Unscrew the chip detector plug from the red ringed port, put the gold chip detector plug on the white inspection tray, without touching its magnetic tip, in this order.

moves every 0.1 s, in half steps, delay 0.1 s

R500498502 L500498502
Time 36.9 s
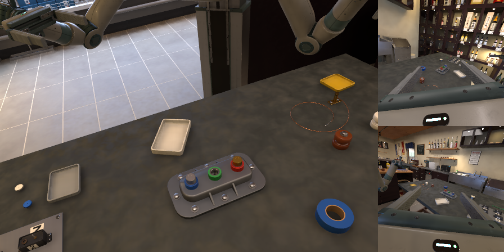C541 R413555419586507450450503414128e382593521 L587554410435507424426469560128e611619506

L490504492499502485500
L471514473496504462500
L454522457492508441500
L446528447490512430500
L442528445489516428500
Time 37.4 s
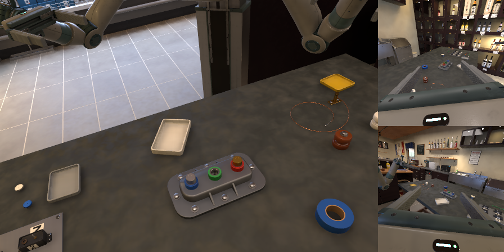C541 R412555419586507450450503414128e382593521 L581558404436522426423492564128e619614499

L441528442489520428500
L437530441489524428500
L433530439489528428492
L432530434487532428500
L431530432487536428489
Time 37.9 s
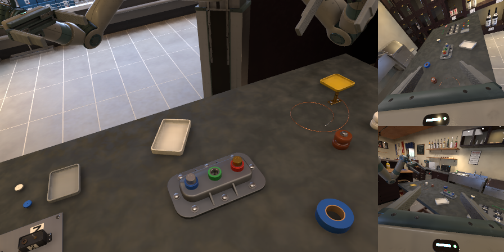C541 R413555419586507450450503414128e382593521 L567565390443549434444535575120e635598479

L429532431487540430500
L425532431487544430490
L432530436489544438500
L446524447491540449500
L456520458492534459500
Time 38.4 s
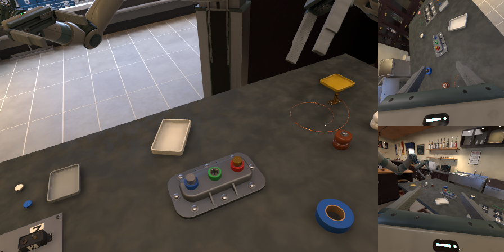C541 R413555419586507450450503414128e382593521 L552572376453569445491558581099e644568454

L461516463495532466489
L465516464495530468500e472446429
L465516464496530471500e446496427
L463516463496532471500e424538426
L459516463497534469490e408552425
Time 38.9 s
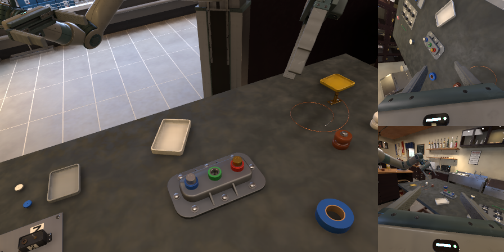C541 R413555419586507450450503414128e382593521 L544576367460578453524559577088e638559439

L449520454496544462500e388550414
L438526446496556454490e375530406
L431532438496566450500e372508403
L431532438499572449489e374490409
L435534441500574451500
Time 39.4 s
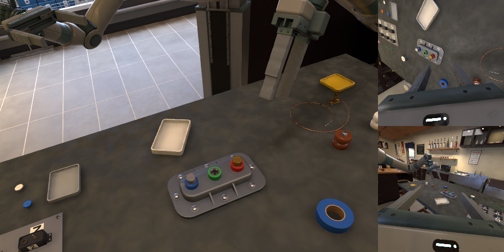C541 R412555419586507450450503414128e382593522 L532583355470589466570545556057e613564420

L440532444502574453490
R501498504 L445534449505574458500
L451534453508574461494
L456534458512574464500e393448446
L459532463515574466500e394442453
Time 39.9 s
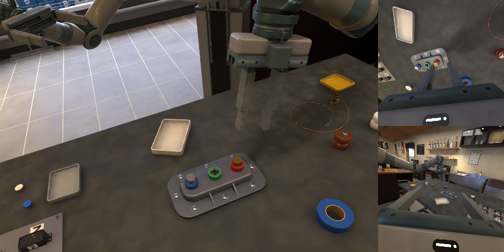C541 R413555419586507450450503414128e382593522 L521590345484597482597519514041e594559409

L466532470519574469500e399430458
L471530475520570474500e400424462
L483520482514550481500e427440476
Le458464487
hold
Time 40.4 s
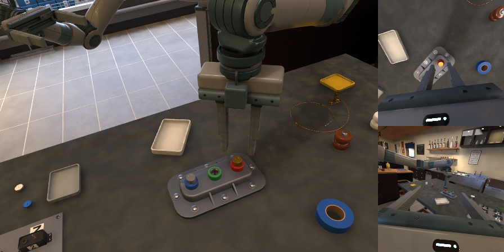C541 R412556419586507450450503414128e382593522 L514596338500600500595500468041e573545400

L502498502500502500500
hold
hold
hold
hold
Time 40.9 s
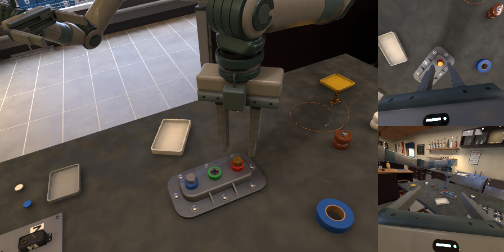C541 R412555419586507450450503414128e382593522 L514596338500600500594500466041e572543400

hold
L501496504
L501496504
L501496504
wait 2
L499516504500514500492
L499532504500528500500
L499542504500534500500
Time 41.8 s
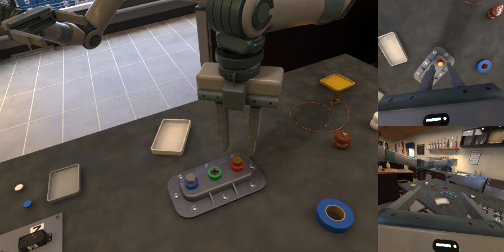C541 R412555419586507450450503414128e382593522 L514597339500600500593500462033e572544400

L500538502500532502500
L500530502500524502500
L500524502500520502500
hold
hold
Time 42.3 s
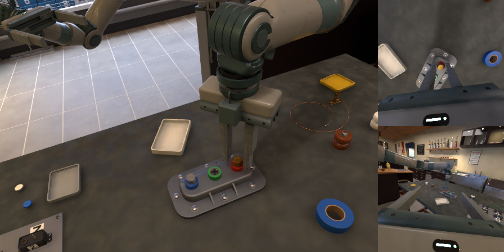C541 R412555419586507450450503414128e382593522 L514605339499600500583501444033e573547401

L502500502498502500500
L502498502498500500467
hold
L500498502500500500500
hold
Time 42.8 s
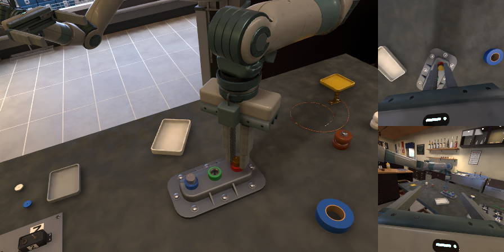C541 R412555419586507450450503414128e382593522 L514606339500600500582500443019e573547401

hold
hold
L502498502500454500500
L502498502500408500500
L502496502500372500500
L502496502500360500500e485518503
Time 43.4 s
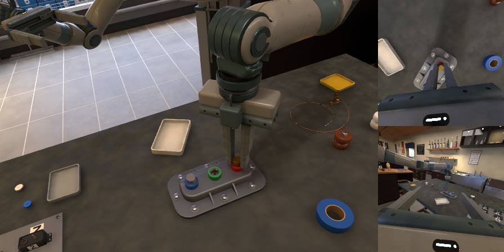C541 R412555419586507450450503414128e382593522 L514606339500600500596500471019e573548401

L502496502500358500500
L502498502500358500500
L502498502500358500500
L502498502500358500500
L502498502500358500500e483520504
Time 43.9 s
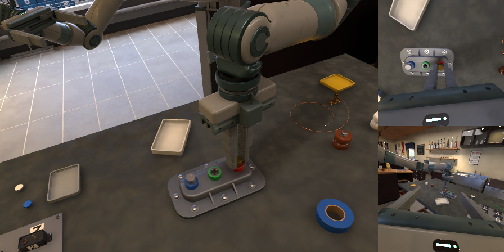C541 R412555419586507450450503414128e382593522 L514605339500600500574500567019e571551401

L501498504500358500500
L501498504500358500500
L501498504500358500500
L502498502500358500500
L501498504500358500500e478522506
